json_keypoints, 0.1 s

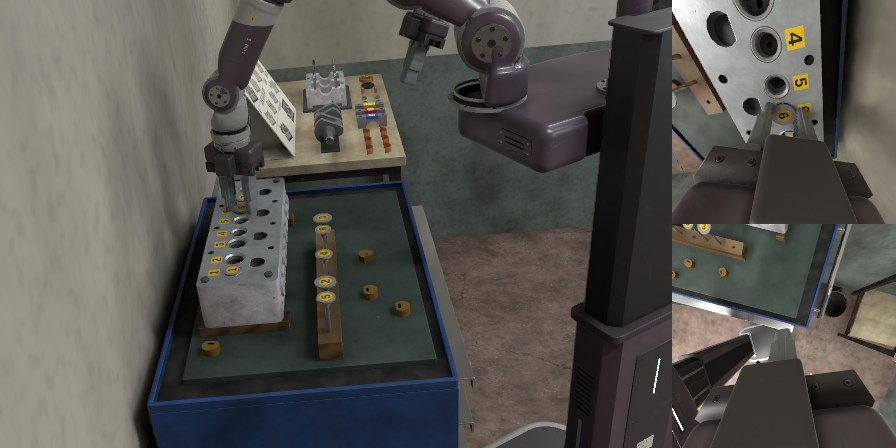R 344 160 272, 2 40 -92, 100 -4 0, 0. L 313 562 124, 0 1 -100, 76 65 1, 32. Base. Camera -854 950 736, 78 -39 -48, -48 -87 -8
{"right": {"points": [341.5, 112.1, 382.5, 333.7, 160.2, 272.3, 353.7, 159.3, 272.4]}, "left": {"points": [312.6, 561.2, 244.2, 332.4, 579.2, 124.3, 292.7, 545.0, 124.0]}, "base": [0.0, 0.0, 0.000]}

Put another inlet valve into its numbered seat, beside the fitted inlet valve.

{"right": {"points": [341.6, 112.4, 382.4, 333.7, 160.4, 272.3, 353.7, 159.6, 272.3]}, "left": {"points": [313.1, 561.3, 243.4, 329.2, 576.2, 123.5, 297.0, 548.4, 123.3]}}
